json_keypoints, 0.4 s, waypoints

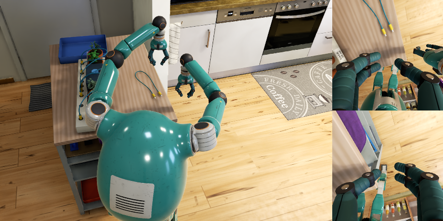R 573 -79 84, -7 -4 -100, 22 -98 3, 25, tips 0 -21 145, 12 20 147, -12 21 146. L 582 89 279, -6 1 -100, 15 -99 -2, 25, tips 0 22 145, 12 -21 146, -12 -20 147. Base. Camera -799 -259 1293, 70 15 -70, 23 -97 2
{"right": {"points": [581.4, -73.7, 203.8, 567.8, -57.1, 83.6, 577.5, -100.9, 84.8], "thumb": [0.0, -21.5, 145.3], "index": [11.5, 20.4, 146.6], "middle": [-11.5, 20.7, 146.3]}, "left": {"points": [589.0, 88.1, 398.7, 585.0, 67.3, 278.5, 578.1, 111.7, 279.5], "thumb": [0.0, 21.5, 145.3], "index": [11.5, -20.6, 146.4], "middle": [-11.5, -20.5, 146.7]}, "base": [0.0, 0.0, 0.000]}

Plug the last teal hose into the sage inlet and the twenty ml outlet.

{"right": {"points": [581.5, -73.4, 203.7, 568.0, -56.6, 83.5, 577.8, -100.7, 84.7], "thumb": [0.0, -21.9, 145.2], "index": [11.5, 20.7, 146.2], "middle": [-11.5, 20.4, 146.2]}, "left": {"points": [589.5, 88.4, 398.5, 585.3, 68.0, 278.3, 578.5, 111.8, 279.3], "thumb": [0.0, 21.2, 145.2], "index": [11.5, -19.9, 146.2], "middle": [-11.5, -21.1, 146.7]}, "base": [42.2, -49.5, 0.234]}
